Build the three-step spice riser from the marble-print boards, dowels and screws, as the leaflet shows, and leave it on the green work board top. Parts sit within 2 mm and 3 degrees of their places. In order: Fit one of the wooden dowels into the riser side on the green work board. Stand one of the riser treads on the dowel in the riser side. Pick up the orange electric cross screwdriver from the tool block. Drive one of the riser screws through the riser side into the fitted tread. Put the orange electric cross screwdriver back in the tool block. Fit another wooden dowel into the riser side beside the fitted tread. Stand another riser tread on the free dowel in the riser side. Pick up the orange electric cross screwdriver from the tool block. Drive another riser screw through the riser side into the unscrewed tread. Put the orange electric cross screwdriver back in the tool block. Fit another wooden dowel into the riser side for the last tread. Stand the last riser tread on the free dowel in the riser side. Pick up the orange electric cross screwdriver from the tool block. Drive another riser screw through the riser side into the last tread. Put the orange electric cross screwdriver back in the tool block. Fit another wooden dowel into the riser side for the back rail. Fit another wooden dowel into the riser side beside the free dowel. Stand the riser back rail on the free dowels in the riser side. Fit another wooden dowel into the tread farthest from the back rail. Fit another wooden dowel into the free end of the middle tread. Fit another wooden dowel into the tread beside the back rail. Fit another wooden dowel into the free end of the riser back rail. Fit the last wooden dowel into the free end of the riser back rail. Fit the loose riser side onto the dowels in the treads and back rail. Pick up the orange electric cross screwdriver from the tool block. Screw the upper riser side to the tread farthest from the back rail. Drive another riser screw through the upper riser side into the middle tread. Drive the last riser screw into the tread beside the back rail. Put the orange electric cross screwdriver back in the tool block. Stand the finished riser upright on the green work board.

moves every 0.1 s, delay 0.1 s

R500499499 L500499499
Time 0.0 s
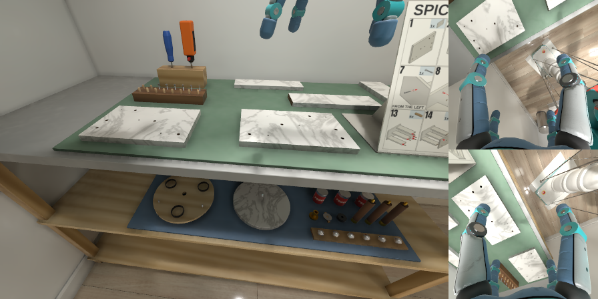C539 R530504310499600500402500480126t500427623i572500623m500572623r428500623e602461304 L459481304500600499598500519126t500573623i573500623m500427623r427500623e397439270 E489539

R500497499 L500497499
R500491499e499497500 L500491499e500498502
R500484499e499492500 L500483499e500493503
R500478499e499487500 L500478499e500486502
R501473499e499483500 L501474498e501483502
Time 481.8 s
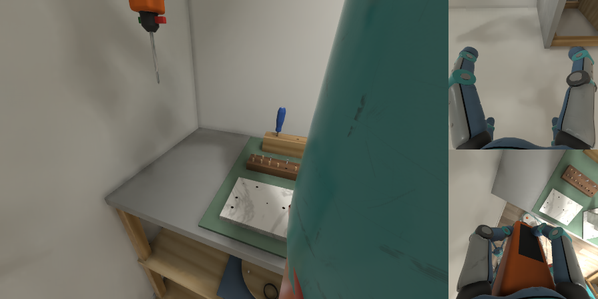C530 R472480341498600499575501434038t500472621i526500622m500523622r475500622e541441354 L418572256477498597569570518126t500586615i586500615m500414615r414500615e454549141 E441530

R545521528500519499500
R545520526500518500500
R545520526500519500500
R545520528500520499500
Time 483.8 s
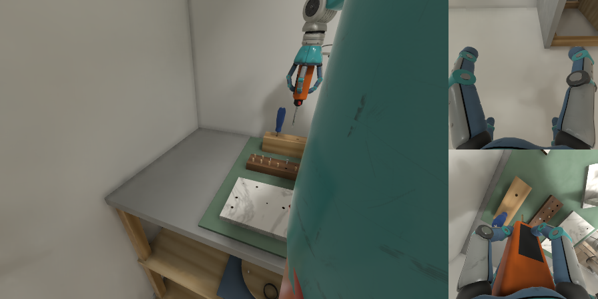C530 R569530400500600500444499417038t500472621i526500622m500523622r475500622e594448337 L418572256477498597569570518126t500586615i586500615m500414615r414500615e454549141 E441530

R525510515500511500500
R516506510500507500500
R508502505
hold
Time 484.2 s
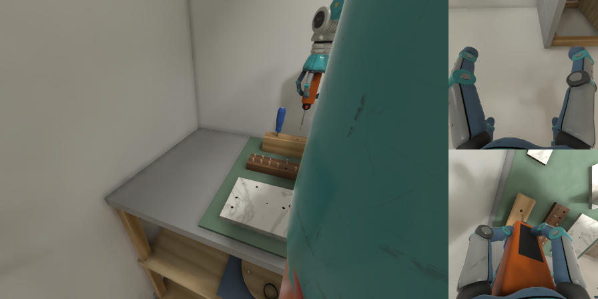C530 R578535406500600500432500426038t500472621i526500622m500523622r475500622e590450341 L418572256477498597569570518126t500586615i586500615m500414615r414500615e454549141 E441530

hold
hold
hold
hold
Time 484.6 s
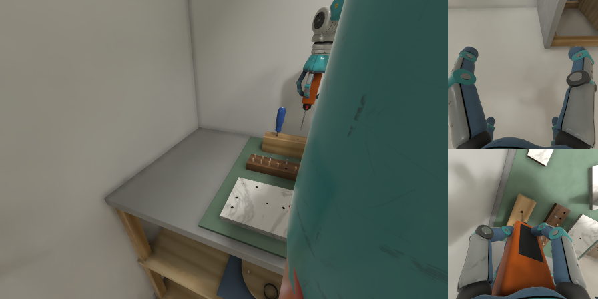C530 R579535406500600500432500426038t500472621i526500622m500523622r475500622e590450342 L418572256477498597569570518126t500586615i586500615m500414615r414500615e454549141 E441530

hold
R499498499
hold
hold
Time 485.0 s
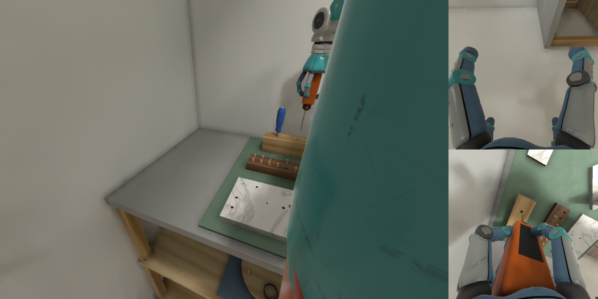C530 R578535406500600500432500426038t500472621i526500622m500523622r475500622e590450342 L418572256477498597569570518126t500586615i586500615m500414615r414500615e454549141 E441530

hold
R500500500
R500503500
R500508500
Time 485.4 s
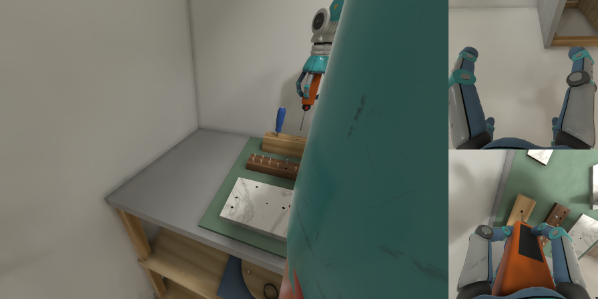C530 R578536406500600500432500426038t500472621i526500622m500523622r475500622e589450342 L418572256477498597569570518126t500586615i586500615m500414615r414500615e454549141 E441530

R500512500
R500514500
R500513501501500500500
R500510500
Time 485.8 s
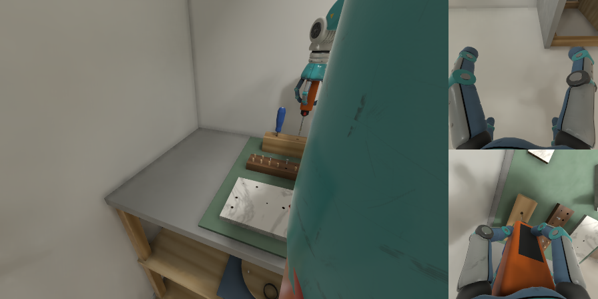C530 R578542406500600500432500426038t500472621i526500622m500523622r475500622e587451344 L418572256477498597569570518126t500586615i586500615m500414615r414500615e454549141 E441530

R500505500
R500501500
hold
hold
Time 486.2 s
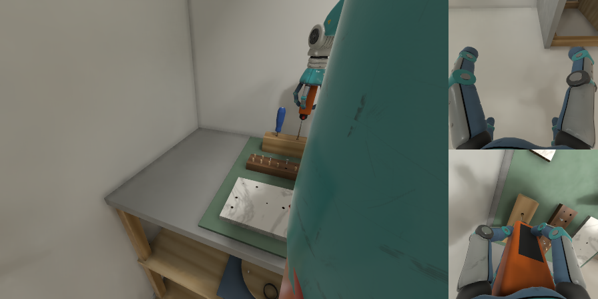C530 R578545407500600500432500426038t500472621i526500622m500523622r475500622e586452345 L418572256477498597569570518126t500586615i586500615m500414615r414500615e454549141 E441530

hold
R500498499
R500499498500500501500
R500501498
